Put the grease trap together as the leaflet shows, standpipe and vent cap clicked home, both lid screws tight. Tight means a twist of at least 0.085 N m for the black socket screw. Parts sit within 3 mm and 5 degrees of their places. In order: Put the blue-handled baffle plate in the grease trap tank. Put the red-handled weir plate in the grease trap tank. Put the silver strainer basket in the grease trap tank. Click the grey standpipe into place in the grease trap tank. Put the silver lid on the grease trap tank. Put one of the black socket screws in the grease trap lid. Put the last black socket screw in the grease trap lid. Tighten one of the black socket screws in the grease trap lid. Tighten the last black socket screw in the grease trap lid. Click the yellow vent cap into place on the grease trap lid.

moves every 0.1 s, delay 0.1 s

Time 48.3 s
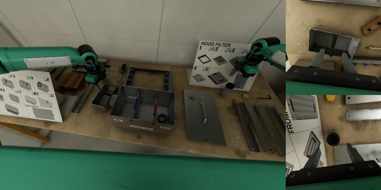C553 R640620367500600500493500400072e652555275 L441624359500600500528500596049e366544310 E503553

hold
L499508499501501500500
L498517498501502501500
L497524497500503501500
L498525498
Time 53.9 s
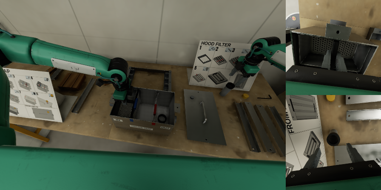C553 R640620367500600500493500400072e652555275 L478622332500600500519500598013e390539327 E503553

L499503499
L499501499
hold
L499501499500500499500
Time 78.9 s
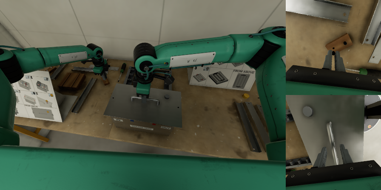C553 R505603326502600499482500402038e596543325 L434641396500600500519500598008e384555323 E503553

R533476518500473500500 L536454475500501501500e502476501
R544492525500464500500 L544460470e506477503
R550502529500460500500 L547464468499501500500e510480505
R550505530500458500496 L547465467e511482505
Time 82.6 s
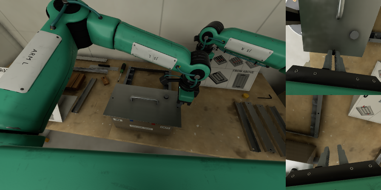C553 R571605366499600500598501522023e636550299 L542607319499600500525500597008e454530336 E503553

L501504500
L501504500
L501504499
L500504499
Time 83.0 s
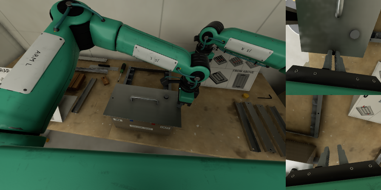C553 R571605366499600500598501522023e636550299 L543610320499600500525500597008e455531336 E503553

L499504499
L499504499
L499504499
L499504499
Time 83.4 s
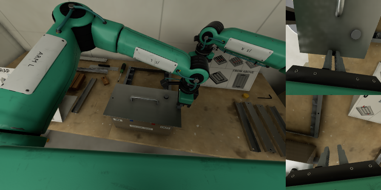C553 R571605366499600500598501522023e636550299 L543612320499600500525500597008e455533336 E503553

L499504499
L499499499
hold
hold
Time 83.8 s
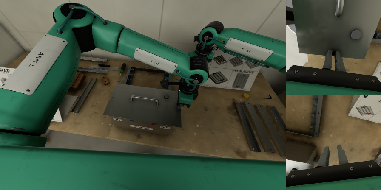C553 R571605366499600500598501522023e636550299 L543612320499600500525500597008e456533336 E503553

hold
hold
hold
L499499499500500499514
hold
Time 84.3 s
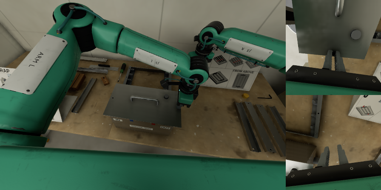C553 R571605366499600500598501522023e636550299 L543612320499600500525500597008e456533336 E503553

L499499499500500500500
hold
L499493498
L498481499
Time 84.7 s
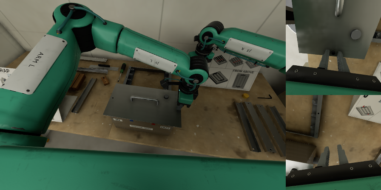C553 R571605366499600500598501522023e636550299 L543612320500600500525500597022e455533336 E503553

L490471505500499500500
L474468517500496500500
L458472528500493500500
L450478534500492500500
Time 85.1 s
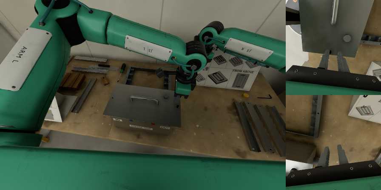C553 R571605366499600500598501522023e635550299 L533599327500600500520500598022e442526336 E503553

L448488536500491500500
L448499536500491500500
L448507536500491500500e451505494
L447510537500491501500
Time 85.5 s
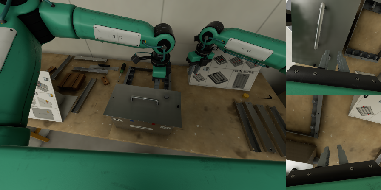C553 R571605366499600500598501522023e636550299 L514597341501600500508500600022e426526336 E503553

L446511537500491501500
L445512537500491500500
L445513537501491500500
L446514537501491500500
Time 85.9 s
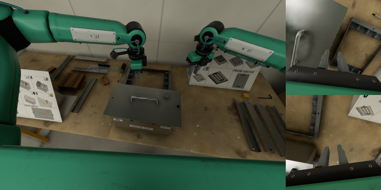C553 R571605366499600500598501522023e636550299 L488603360501600500493500600022e402531331 E503553

L448516537500491500500e473511490
L449519536500492500500
L450523535500492501500
L451527534501492501500
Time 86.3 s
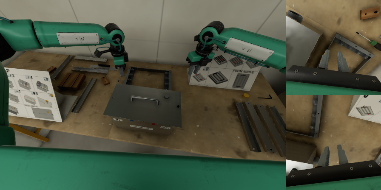C553 R571605366499600500598501522023e636550299 L469610374501600499482501598022e392535327 E503553

L452530534501492500500
L452531533501492500500
L452531533500491500500
L453531533500492500500e501519502
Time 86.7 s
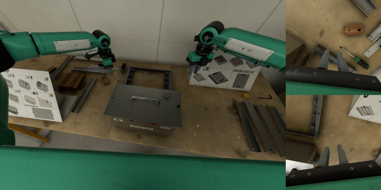C553 R571605366499600500598501522023e636550299 L448623389500600499470501595022e386543325 E503553

L457529531501493500500e505516504
L463525527501493500500e506517505
L471519521501494500500
L480513514
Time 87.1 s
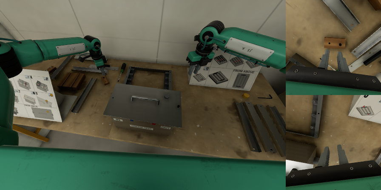C553 R571605366499600500598501522023e636550299 L430636402501600499459501591022e386551325 E503553

L489507508501498500500
L496502503
hold
hold
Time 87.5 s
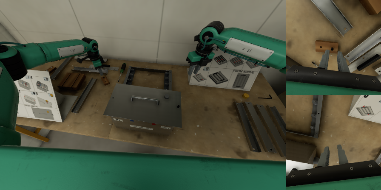C553 R571605366499600500598501522023e636550299 L426639406501600500457501590022e387554326 E503553

hold
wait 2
L501498499
hold
L501499499
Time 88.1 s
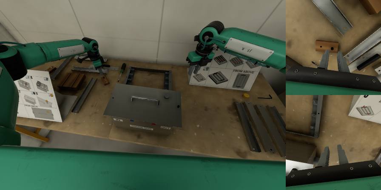C553 R571605366499600500598501522023e636550299 L426638406501600500457500590022e387554326 E503553

hold
hold
L501506498500500501500
L502514498
L503519498
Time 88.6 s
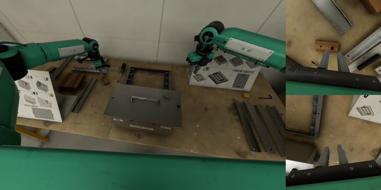C553 R571605366499600500598501522023e636550299 L426640406500600500457500590022e388554326 E503553

L502519498
L501515498
L500510498
L500505498
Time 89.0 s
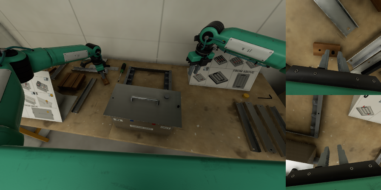C553 R571605366499600500598501522023e636550299 L427648405500600500457500590022e390559327 E503553

hold
hold
L500498499501500500477
hold
